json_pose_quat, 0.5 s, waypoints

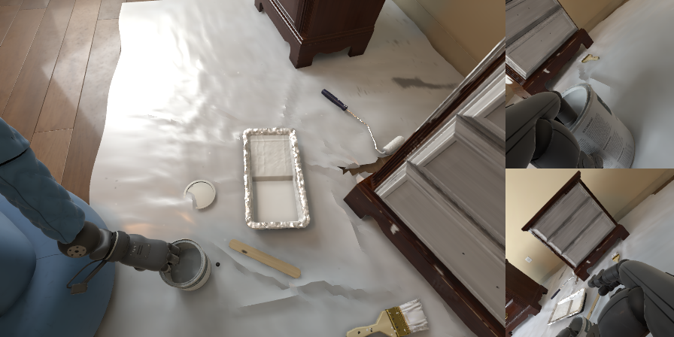R 432 -79 370, -55 81 -20, 84 53 -13, 96, tips 17 -13 122, 29 106 123, 6 107 125, -18 107 121. L 330 297 78, 14 8 -99, -85 -50 -16, 0, tips 17 -33 122, 24 -48 124, 6 -48 122, -13 -54 121. Camera 552 329 761, -26 43 -87, 83 56 3
{"right": {"position": [0.432, -0.079, 0.370], "rotation": [0.577, -0.410, -0.657, -0.260], "gripper": 0.096, "thumb": [0.017, -0.013, 0.122], "index": [0.029, 0.106, 0.123], "middle": [0.006, 0.107, 0.125], "ring": [-0.018, 0.107, 0.121]}, "left": {"position": [0.330, 0.297, 0.078], "rotation": [0.070, -0.864, 0.497, -0.040], "gripper": 0.000, "thumb": [0.017, -0.033, 0.122], "index": [0.024, -0.048, 0.124], "middle": [0.006, -0.048, 0.122], "ring": [-0.013, -0.054, 0.121]}}

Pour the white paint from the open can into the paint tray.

{"right": {"rotation": [0.577, -0.410, -0.657, -0.259]}, "left": {"position": [0.331, 0.299, 0.112], "rotation": [0.070, -0.867, 0.491, -0.042], "thumb": [0.021, -0.060, 0.111], "index": [0.022, -0.029, 0.115], "middle": [0.006, -0.044, 0.120], "ring": [-0.013, -0.049, 0.119]}}
